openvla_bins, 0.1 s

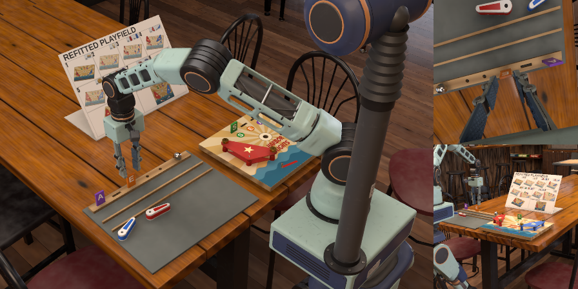R -253 65 1656, 0 79 62, -72 43 -55, 36. Base. Camera 1154, 0 -79 -61

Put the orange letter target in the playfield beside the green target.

128 131 130 128 128 128 66 128 128 128
